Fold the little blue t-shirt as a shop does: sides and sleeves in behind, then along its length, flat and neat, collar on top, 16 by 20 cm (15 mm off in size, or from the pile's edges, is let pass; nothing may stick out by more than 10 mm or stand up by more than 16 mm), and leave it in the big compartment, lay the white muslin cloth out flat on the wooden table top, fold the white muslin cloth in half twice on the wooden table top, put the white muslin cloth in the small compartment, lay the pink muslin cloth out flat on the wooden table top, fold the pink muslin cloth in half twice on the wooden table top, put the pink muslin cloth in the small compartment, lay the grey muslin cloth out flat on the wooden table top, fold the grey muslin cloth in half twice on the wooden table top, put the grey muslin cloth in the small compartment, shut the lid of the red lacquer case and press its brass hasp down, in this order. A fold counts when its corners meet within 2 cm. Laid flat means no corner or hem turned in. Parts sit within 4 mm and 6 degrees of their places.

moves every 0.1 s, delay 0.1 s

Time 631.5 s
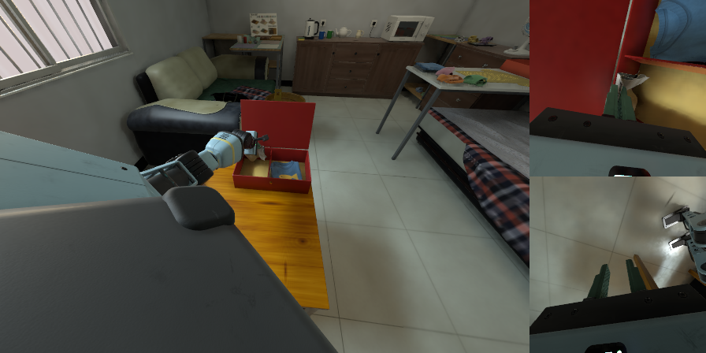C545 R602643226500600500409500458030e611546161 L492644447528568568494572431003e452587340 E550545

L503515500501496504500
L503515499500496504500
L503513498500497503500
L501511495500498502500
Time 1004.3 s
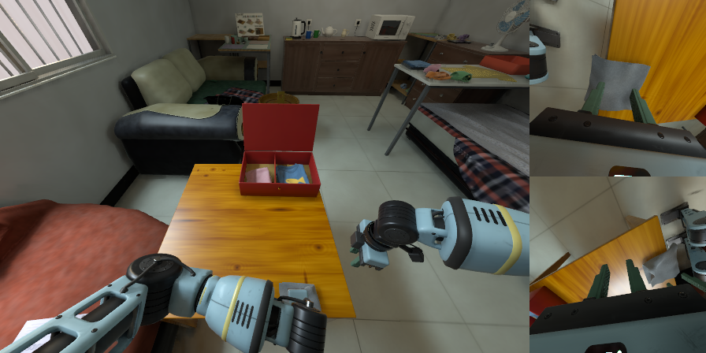C545 R568643300495600502474501403030e631558260 L522662272505595532500468595046e445603273 E500545

L499497488510500499500
L499497488510500500500
L499498489510500500503e510502496
L500499489510500500500
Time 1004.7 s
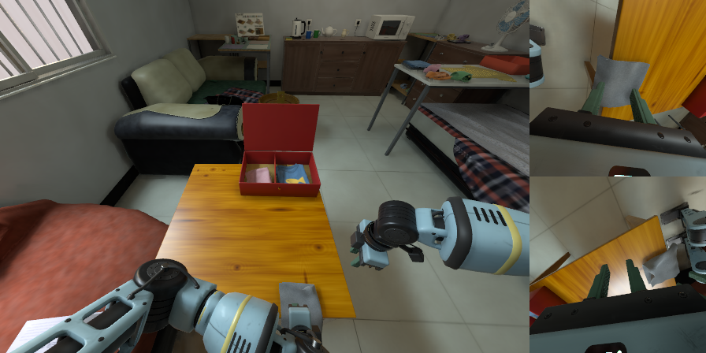C545 R568643300495600502474501403030e631558260 L521661267505589546500454589048e448605271 E500545

L499499490510500500500
L499500490510500500500
L499501490510500500500
L500501489510500500500
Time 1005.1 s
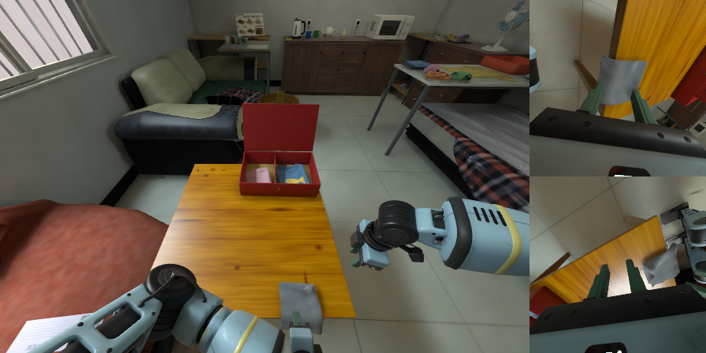C545 R568643300495600502474501403030e631558260 L521661262506580559500441580049e452607267 E500545

L500501489510500500503
L499502490510500500500
L499502491510500500500e508508486
L500502491510500500500e504512482
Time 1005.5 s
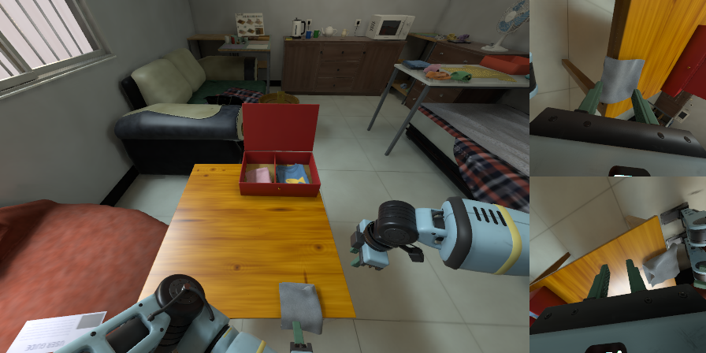C545 R568643300495600502474501403030e631558260 L521661258506570571500429570052e456610262 E500545

L500503492510500500500e502513479
L499503494510500500500e500512480
L500504496510500500500e499512480
L500508497510500500500e499512479
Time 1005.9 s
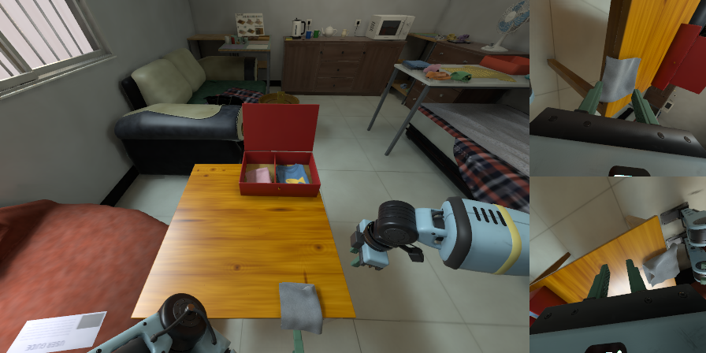C545 R568643300495600502474501403030e631558260 L521663255506558581500419558052e456616253 E500545

L500511497509500500500e499511480
L500510498507500500500e498508484
L500507499505500500500e498506488
L500504500
